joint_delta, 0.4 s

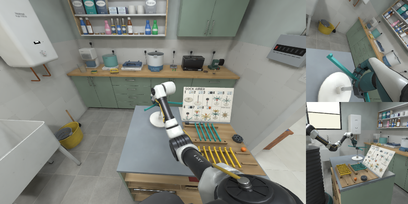R joints 40 15 87 17 -87 -19, 615 -327 211, 10 -15 -98, 96 28 5, 4, tips 15 37 125, 24 56 125, 6 57 126, -10 42 57, -22 41 52. Torso joints 455. Base. Camera 71 -41 692, 72 -34 -60, -43 -90 0

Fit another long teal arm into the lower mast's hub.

R498499500499502500496t501502499i500500500m500499499r500500500l501499501 B500500500
